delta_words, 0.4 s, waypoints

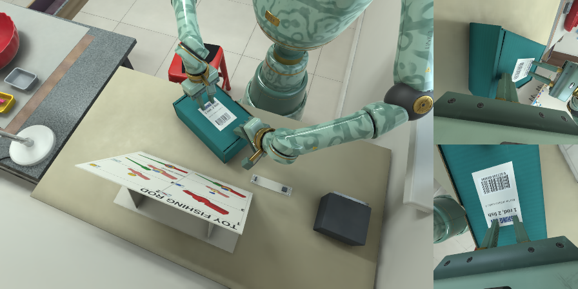R -63 699 462, 11 98 -14, -74 -1 -67, 30. L 40 699 351, -51 67 54, -45 -75 49, 0. Base. Camera 1581, -4 92 40, 100 4 0

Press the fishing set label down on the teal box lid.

R right 4 down 1 near 5 tipaway 0 close 1 L down 3 tipaway 0 open 1 B500500500
